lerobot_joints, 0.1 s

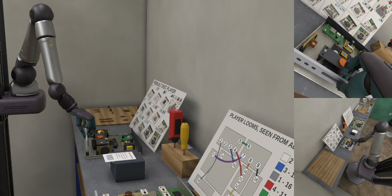R joints 58 35 -4 124 -83 -33 33, 340 -288 891, 3 -3 -100, 100 -8 3, 1, tips 14 37 124, 23 53 126, 6 54 125, -10 43 56, -22 42 51. Torso joints 719. Base. Camera 230 -1744 1368, 26 94 -21, 97 -26 1
{"j1.pos": 57.6, "j2.pos": 35.2, "j3.pos": -3.7, "j4.pos": 123.5, "j5.pos": -82.8, "j6.pos": -32.7, "j7.pos": 33.0, "grip.pos": 1, "thumb_x.pos": 14.4, "thumb_y.pos": 37.3, "thumb_z.pos": 124.0, "index_x.pos": 22.8, "index_y.pos": 52.9, "index_z.pos": 125.6, "middle_x.pos": 5.7, "middle_y.pos": 53.7, "middle_z.pos": 124.9, "ring_x.pos": -10.0, "ring_y.pos": 43.1, "ring_z.pos": 56.1, "little_x.pos": -22.0, "little_y.pos": 42.1, "little_z.pos": 51.0, "t1.pos": 719.2, "forward.pos": 0.0, "left.pos": 0.0, "turn_left.pos": 0.0}

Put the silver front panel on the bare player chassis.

{"j1.pos": 57.6, "j2.pos": 36.2, "j3.pos": -3.7, "j4.pos": 123.5, "j5.pos": -81.2, "j6.pos": -32.8, "j7.pos": 31.3, "grip.pos": 0, "thumb_x.pos": 16.1, "thumb_y.pos": 51.3, "thumb_z.pos": 119.0, "index_x.pos": 21.1, "index_y.pos": 44.1, "index_z.pos": 122.0, "middle_x.pos": 5.8, "middle_y.pos": 47.3, "middle_z.pos": 122.0, "ring_x.pos": -10.1, "ring_y.pos": 43.3, "ring_z.pos": 56.0, "little_x.pos": -21.7, "little_y.pos": 42.1, "little_z.pos": 50.9, "t1.pos": 719.2, "forward.pos": 0.0, "left.pos": -0.2, "turn_left.pos": 0.0}
